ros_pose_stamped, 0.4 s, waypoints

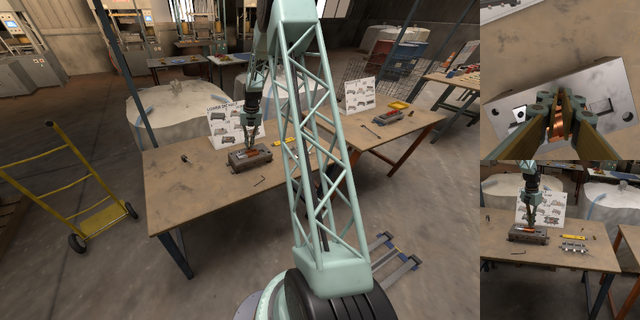R 828 -257 116, 0 1 -100, -46 -89 -1, 7. Base. Camera 56 174 775, 67 -32 -67, -43 -90 0
pose: {position: {x: 0.8278, y: -0.2573, z: 0.1160}, orientation: {x: -0.972, y: 0.236, z: -0.001, w: 0.004}}
gripper: {position: 0.0073}
base: {forward: 0.0000, left: 0.0000, turn_left: 0.000}

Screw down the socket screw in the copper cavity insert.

pose: {position: {x: 0.8292, y: -0.2538, z: 0.1154}, orientation: {x: -0.996, y: 0.094, z: 0.000, w: 0.000}}
gripper: {position: 0.0223}
